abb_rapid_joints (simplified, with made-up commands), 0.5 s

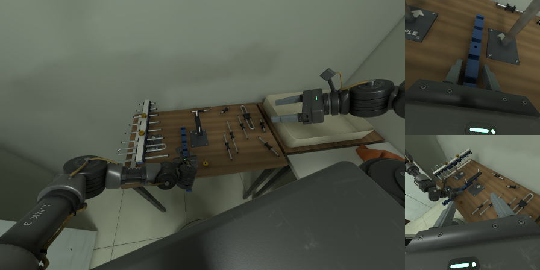R joints 82 111 -82 137 -31 16 -98, 373 -396 341, 60 60 -53, 70 -71 0, 80. L joints 59 1 -116 91 -2 -80 -69, 505 -75 19, 79 -16 -59, -20 -98 0, 46. Torso joints 797. Base. Head -21 53. Camera 120 -26 684, 57 -21 -80, -35 -94 0
T_ROB_R: MoveAbsJ [82.0,110.5,-82.4,137.3,-30.7,16.0,-97.8], v10, fine, tool0;
T_ROB_R: g_MoveTo 80.0;
T_ROB_L: MoveAbsJ [58.9,0.6,-116.1,91.2,-1.8,-79.9,-68.6], v10, fine, tool0;
T_ROB_L: g_MoveTo 46.4;
Set_torso [796.6];
Set_base [0.0,0.0,0.0];
Set_head [-20.5,52.8];

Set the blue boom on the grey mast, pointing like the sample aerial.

T_ROB_L: MoveAbsJ [59.2,0.9,-116.4,91.5,-1.7,-79.3,-68.4], v10, fine, tool0;
T_ROB_L: g_MoveTo 0.0;
